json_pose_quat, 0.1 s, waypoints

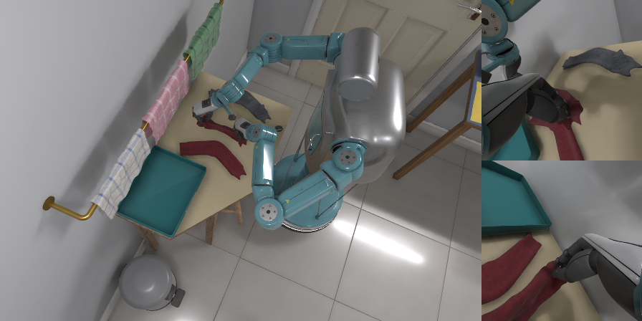R 598 28 901, 2 0 -100, 98 20 3, 0, tips 16 38 125, 24 49 125, 5 49 126. L 427 68 901, 1 -1 -100, -75 66 -2, 0, tips 13 -37 125, 19 -50 125, 4 -50 125. Base. Camera 464 761 2213, -3 -41 -91, -99 -14 10
{"right": {"position": [0.598, 0.028, 0.901], "rotation": [0.009, 0.633, 0.774, 0.009], "gripper": 0.000, "thumb": [0.016, 0.038, 0.125], "index": [0.024, 0.049, 0.125], "middle": [0.005, 0.049, 0.126]}, "left": {"position": [0.427, 0.068, 0.901], "rotation": [0.002, -0.412, 0.911, -0.009], "gripper": 0.000, "thumb": [0.013, -0.037, 0.125], "index": [0.019, -0.050, 0.125], "middle": [0.004, -0.050, 0.125]}, "base": [0.000, 0.000, 0.000]}

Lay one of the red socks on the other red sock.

{"right": {"position": [0.606, 0.059, 0.893], "rotation": [0.004, 0.633, 0.774, 0.006], "thumb": [0.017, 0.058, 0.118], "index": [0.020, 0.037, 0.120], "middle": [0.004, 0.044, 0.123]}, "left": {"position": [0.435, 0.099, 0.894], "rotation": [0.002, -0.412, 0.911, -0.008], "gripper": 0.001, "thumb": [0.017, -0.057, 0.118], "index": [0.019, -0.037, 0.120], "middle": [0.005, -0.045, 0.122]}}
